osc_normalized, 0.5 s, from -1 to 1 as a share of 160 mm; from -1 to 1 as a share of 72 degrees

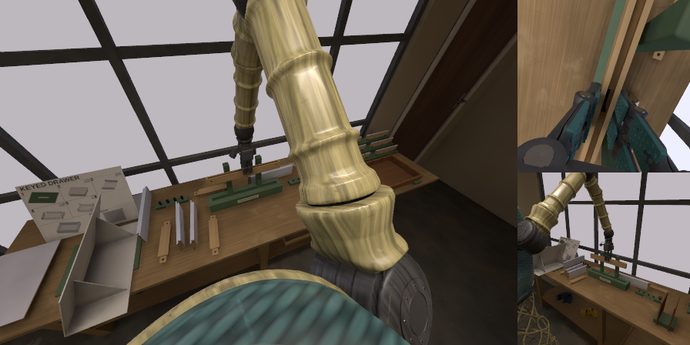R 679 -423 1063, -1 0 -100, 95 -31 -1, 20. Base. Head -39 43. Camera 116 -53 1671, 57 -45 -69, -62 -78 0

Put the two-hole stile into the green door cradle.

[0.030, -0.007, -0.638, 0.000, 0.004, 0.001, 1.00, 0.000, 0.000, 0.000, 0.000, 0.000]
